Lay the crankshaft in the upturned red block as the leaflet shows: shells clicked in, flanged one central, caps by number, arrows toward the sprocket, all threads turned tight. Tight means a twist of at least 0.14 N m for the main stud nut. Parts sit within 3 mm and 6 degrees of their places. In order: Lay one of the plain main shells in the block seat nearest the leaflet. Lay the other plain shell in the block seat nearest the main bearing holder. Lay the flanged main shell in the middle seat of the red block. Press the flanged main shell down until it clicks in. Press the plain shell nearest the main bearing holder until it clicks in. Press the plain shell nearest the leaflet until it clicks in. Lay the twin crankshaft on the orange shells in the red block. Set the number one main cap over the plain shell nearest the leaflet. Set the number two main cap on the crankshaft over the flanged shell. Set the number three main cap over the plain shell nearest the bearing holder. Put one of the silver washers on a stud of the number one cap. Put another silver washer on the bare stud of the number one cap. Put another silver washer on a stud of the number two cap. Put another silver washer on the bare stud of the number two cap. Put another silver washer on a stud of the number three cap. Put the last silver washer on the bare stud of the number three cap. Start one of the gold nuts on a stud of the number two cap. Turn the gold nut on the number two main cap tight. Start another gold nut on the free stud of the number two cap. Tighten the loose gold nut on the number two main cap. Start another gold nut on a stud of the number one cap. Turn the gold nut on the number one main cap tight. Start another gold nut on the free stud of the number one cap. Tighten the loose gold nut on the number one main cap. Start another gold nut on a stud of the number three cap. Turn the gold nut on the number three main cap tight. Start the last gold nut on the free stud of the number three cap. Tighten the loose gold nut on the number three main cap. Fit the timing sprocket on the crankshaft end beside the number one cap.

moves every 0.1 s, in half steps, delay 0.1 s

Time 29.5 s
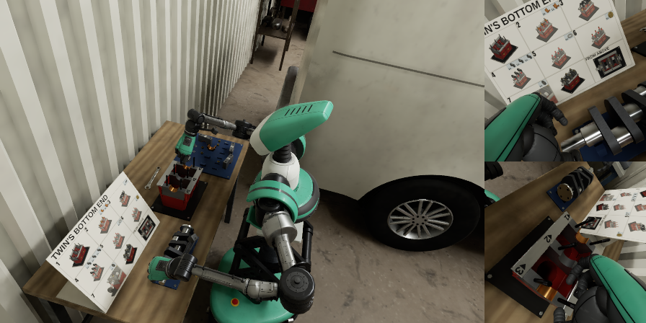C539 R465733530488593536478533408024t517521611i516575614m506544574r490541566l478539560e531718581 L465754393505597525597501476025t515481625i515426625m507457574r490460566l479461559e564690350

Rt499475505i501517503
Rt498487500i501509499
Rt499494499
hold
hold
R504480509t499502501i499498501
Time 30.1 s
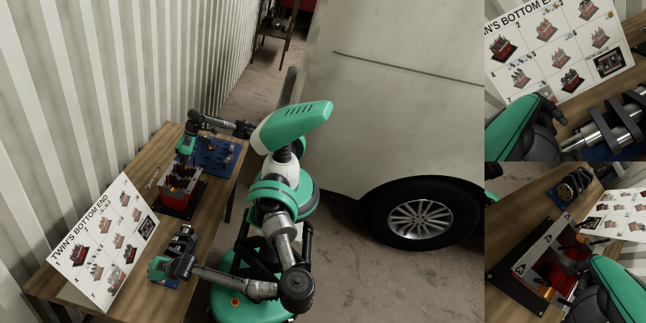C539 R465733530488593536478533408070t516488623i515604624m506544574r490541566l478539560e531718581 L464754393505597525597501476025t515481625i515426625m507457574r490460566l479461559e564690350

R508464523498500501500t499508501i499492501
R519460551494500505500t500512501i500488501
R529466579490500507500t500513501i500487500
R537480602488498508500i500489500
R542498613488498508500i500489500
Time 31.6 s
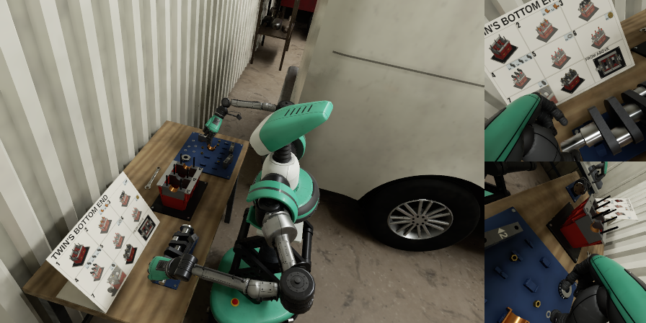C539 R489749595468594509478502402020t516521624i516568624m506543573r490540565l479539559e587692602 L465754393505597525597501476025t515481625i515426625m507457574r490460566l479461559e564690350

R514564533496498502500 L500500500
R506548513
R503526501500500500500
hold
hold
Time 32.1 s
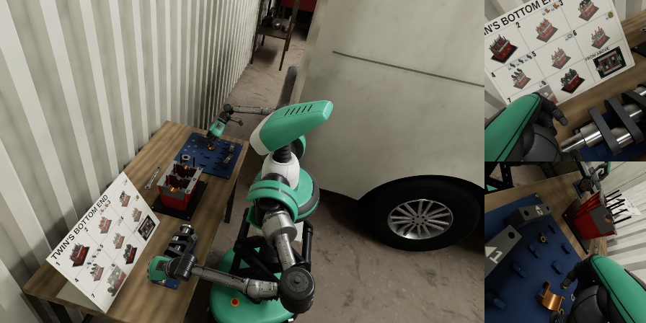C539 R493764607465594505479497402026t515518624i515575625m506544574r490540566l479539560e587700602 L464754393505597524597501476025t515481625i515426625m507457574r490460566l479461559e564690350

hold
R500512500501500502500
R500524500
R500532500499500503500
R500532500
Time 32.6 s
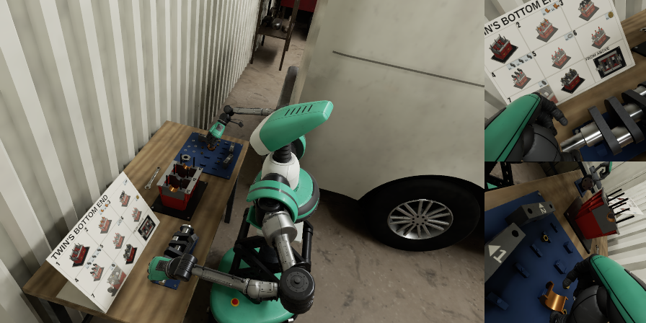C539 R493766607465593505478497402026t515518624i515575625m506544574r490540566l479539560e587701602 L465754393505597525597501476025t515481625i515426625m507457574r490460566l479461559e564690350

R500526500501500502500
R500518500
R500510500
R500504500
hold
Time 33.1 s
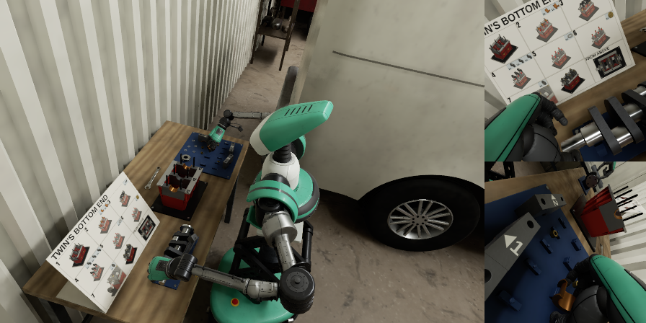C539 R493773607463593505478497402026t515518624i515575625m506544574r490540566l479539560e587706601 L465754393505597525597501476025t515481625i515426625m507457574r490460566l479461559e564690350

hold
Rt500503500i500497500
R502498499t500509500i500492500
Rt500503500i500496500
Rt500506499i500495499m500500499r500500499l500500499
Rt500501500i500498500m499500500r499500500l500500499
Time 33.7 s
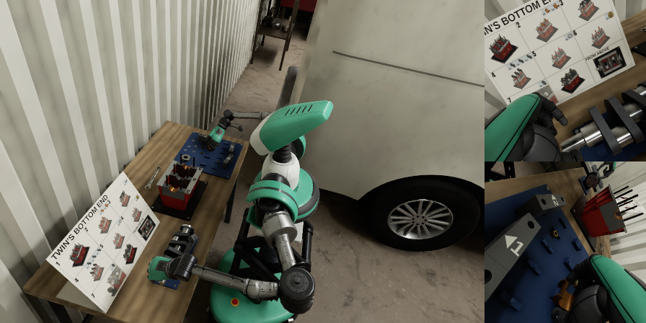C539 R493773607463593505478497402017t515525624i515569625m506544574r490540566l479539559e587706602 L465754393505597525597501476025t515481625i515426625m507457574r490460566l479461559e564690350

Rt500503500i500496500l501500500
Rt500502501m500500501l500500501
Rt500503500i500496500
Rt500501500i500499500r501500500
Rt500508498i501492498m500500498r501501499l500500498
Rt501514496i502486496m500500497r500500497l501500497
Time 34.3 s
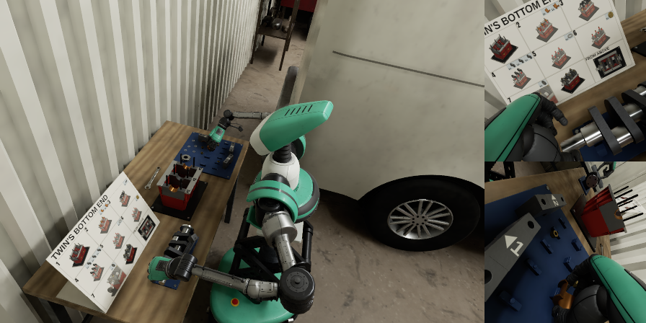C539 R493773607463593505478497402013t515527624i515566625m506543574r490540566l478539560e587706601 L465754393505597525597501476025t515481625i515426625m507457574r490460566l479461559e564690350

Rt501517495i502483495m500500497r500500497
Ri502485495m500500497r500500497l501501497
Ri502484495m500500497r500500497
R500496500m500500497r500500497l501501498
R500486500m500500497r500500497l500500498
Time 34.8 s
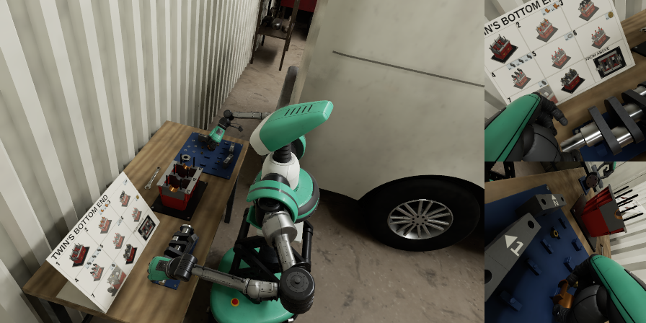C539 R493773607463593505478497402010t515529624i515564625m506544570r490540562l479540556e587706601 L465754393505597525597501476025t515481625i515426625m507457574r490460566l479461559e564690350

R500470500
R500450500m500500497r500501497l500500498
R500434496
R495422480m500500497r500501498l500501498
R487412459e503428496
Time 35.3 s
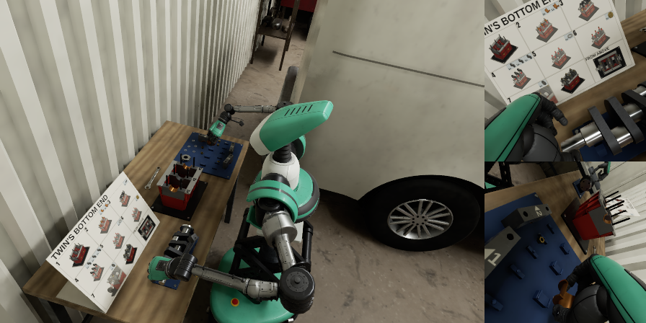C539 R492761606463593505479497402010t515529624i515564625m507544566r490541558l479540553e587695602 L465754393505597525597501476025t515481625i515426625m507457574r490460566l479461559e564690350

R479414432m500501498r499501498e504446494 Le500506500
R474420413499498498500e502464495
R471426401e497492499
R467424403e489494501
R469424406e480468496
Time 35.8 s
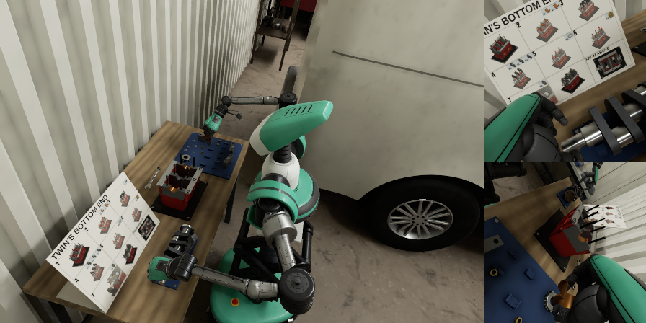C539 R487741587464593505479498402011t515529624i515564625m507545563r490542556l478541552e587682601 L464754393505597525597501476025t515481625i515426625m507457574r490460566l479461559e564691350

R471426405e473438489
R468426400e465424481
R467430398e457432478
R467446392497500499500e449452482
R463460389e441458479
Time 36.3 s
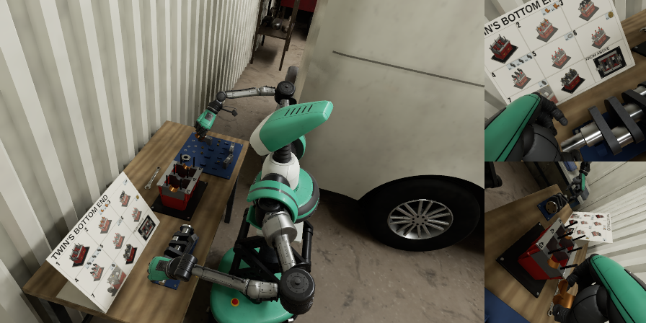C539 R478721560464593505479498402011t515529624i515564625m507545563r490542556l478541552e578666598 L464754393505597524597501476025t515481625i515426625m507457574r490460566l479461559e564691350

R461480386498500501500e433464476
R462500383e426468471
R462518383e417482470
R464534386498500501500e411500471
R469554402e414512472
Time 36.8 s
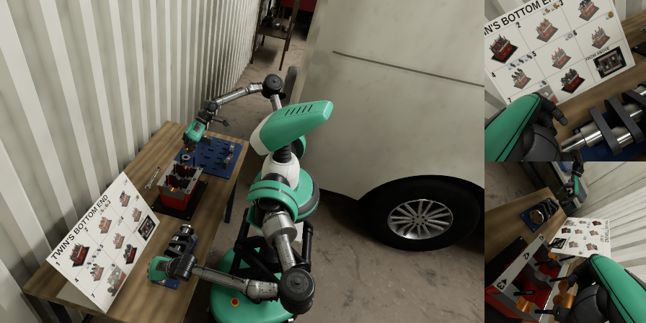C539 R468719525466594505479498402011t515529624i515564625m507545563r490542556l478541552e559656590 L464754393505597524597501476025t515481625i515426625m507457574r490460566l479461559e564691350

R474572422e424520474
R482576449
R490574474
R496560491
R497546499
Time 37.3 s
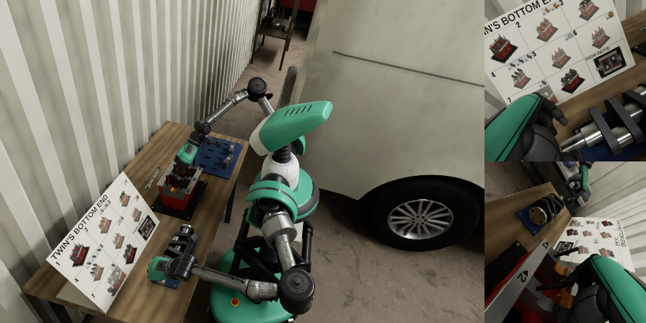C539 R463736509466594505479497402011t515529624i515564625m507545563r490542556l478541552e540659583 L464754393505597525597501476025t515481625i515426625m507457574r490460566l479461559e564691350

R498524501
hold
R501500502
hold
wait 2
R496502497510498502500
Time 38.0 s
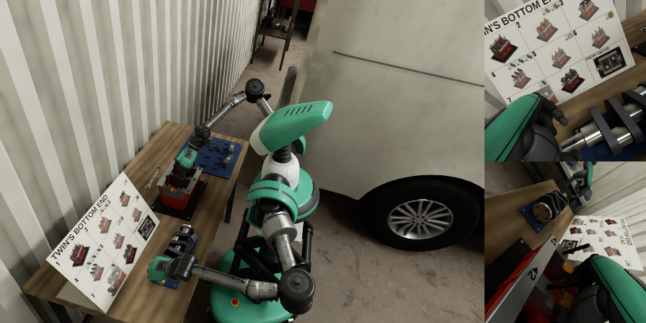C539 R462742509465594504479497402011t515529624i515564625m507545563r490542556l478541552e538661582 L465754393505597525597501476025t515481625i515426625m507457574r490460566l479461559e564691350

R495506494521498501500e481470465
R496510491523500498500e476490472
R497510493522500496500e477512489
R499510498514500498500e485520501
R500508500e494514505
